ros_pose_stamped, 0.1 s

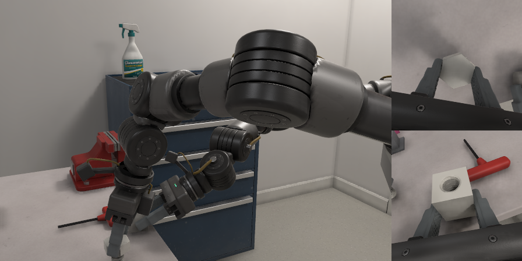R 668 251 24, 73 49 -47, 56 -83 0, 43. L 642 389 51, 25 7 -97, 26 -97 0, 43. Camera 298 928 435, 32 -91 -26, -94 -33 0
right_pose: {position: {x: 0.6677, y: 0.2505, z: 0.0242}, orientation: {x: -0.820, y: -0.251, z: -0.492, w: 0.151}}
right_gripper: {position: 0.0434}
left_pose: {position: {x: 0.6419, y: 0.3893, z: 0.0508}, orientation: {x: -0.983, y: -0.130, z: -0.130, w: 0.016}}
left_gripper: {position: 0.0432}

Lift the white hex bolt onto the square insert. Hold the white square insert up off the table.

right_pose: {position: {x: 0.6638, y: 0.2563, z: 0.0437}, orientation: {x: -0.806, y: -0.279, z: -0.499, w: 0.153}}
right_gripper: {position: 0.0335}
left_pose: {position: {x: 0.6414, y: 0.3874, z: 0.0793}, orientation: {x: -0.979, y: -0.140, z: -0.149, w: 0.008}}
left_gripper: {position: 0.0394}
